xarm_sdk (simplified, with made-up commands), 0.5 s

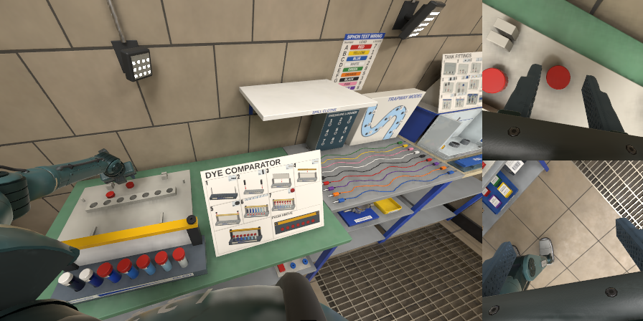R 201 -368 864, 33 1 -94, -2 -100 -1, 110. L 510 663 867, 37 39 -84, 71 -70 0, 46. Base. Head 15 40. Camera 111 22 1437, 74 20 -64, 26 -97 0
right.set_servo_cartesian([200.8, -368.5, 863.6, -179.2, -19.2, -1.2])
right.set_gripper_position(850)
left.set_servo_cartesian([509.7, 663.2, 867.4, -179.7, -32.5, 45.3])
left.set_gripper_position(353)
base.move(0.0, 0.0, 0.0)
head.move(15.0, 40.1)

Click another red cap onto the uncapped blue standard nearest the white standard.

left.set_servo_cartesian([511.0, 666.5, 830.2, -179.7, -32.5, 44.8])
base.move(0.0, 0.1, 0.0)
